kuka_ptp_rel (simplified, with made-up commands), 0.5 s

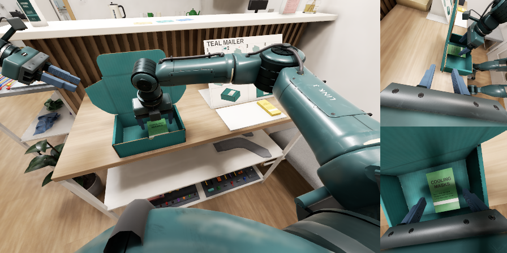R joints 96 18 -96 92 81 -82 75, 506 -26 891, 26 0 -97, -1 -100 0, 89. L joints 91 35 -69 50 123 -91 -69, 601 192 1034, 0 -74 -67, -100 0 -1, 40. Torso joints 308. Base. Head -18 44. Camera 107 -25 1240, 68 -22 -70, -31 -95 0

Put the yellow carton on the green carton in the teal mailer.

R: PTP_REL {A1 4.24, A2 15.43, A3 1.83, A4 9.01, A5 3.81, A6 -2.59, A7 -7.04}
